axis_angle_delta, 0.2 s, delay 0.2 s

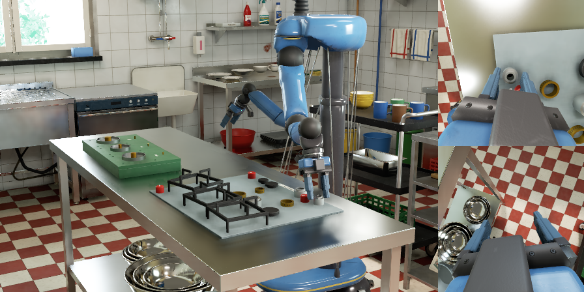R 396 -368 35, 51 -25 -82, -43 -90 0, 94. L -10 877 37, -13 32 -94, 93 36 -1, 45. Base. Camera 112 2808 650, 10 -97 -23, -99 -10 -1

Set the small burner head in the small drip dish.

left position: 0.0 0.0 -0.8
base: 0.0 0.0 0.0
